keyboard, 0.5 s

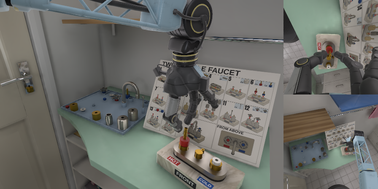R 118 277 432, 7 100 6, 75 -10 66, 21, tips 0 -23 176, 30 124 158, 0 21 178, -30 124 158. Camera 1250, 0 40 92, 100 1 0

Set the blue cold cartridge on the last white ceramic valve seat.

> a68 r12 w72 i6 e6 l2
